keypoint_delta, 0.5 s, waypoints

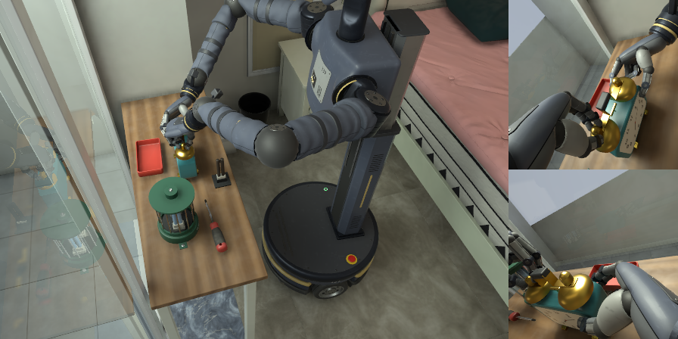R -243 1036 1031, 25 46 -85, -96 0 -28, 52, tips 16 13 124, 24 80 126, 7 80 125, -10 43 56, -22 42 51. L -210 970 916, 0 100 0, 92 0 -39, 11, tips 14 -33 125, 24 -59 126, 6 -60 126, -10 -43 56, -22 -42 51. Base. Camera 1124, 1 77 64, 100 -1 0

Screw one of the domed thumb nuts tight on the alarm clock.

R500501500486500497514500505t499530493i499486498m499484495r500500500l500500500 L499500501506501535492501465t501506500i500493500m500495500r500501504l501503504 B500500500
